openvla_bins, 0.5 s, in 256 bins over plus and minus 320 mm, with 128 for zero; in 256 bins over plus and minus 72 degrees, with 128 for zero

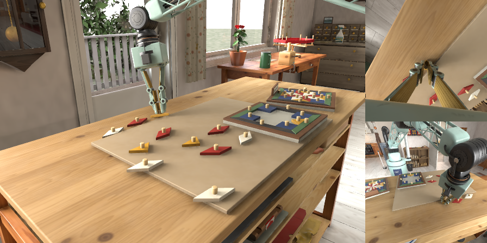R -90 -55 1108, 17 98 13, 96 -13 -25, 11. Camera 1198, -2 -94 -35

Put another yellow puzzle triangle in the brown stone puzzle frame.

128 121 126 131 127 130 0
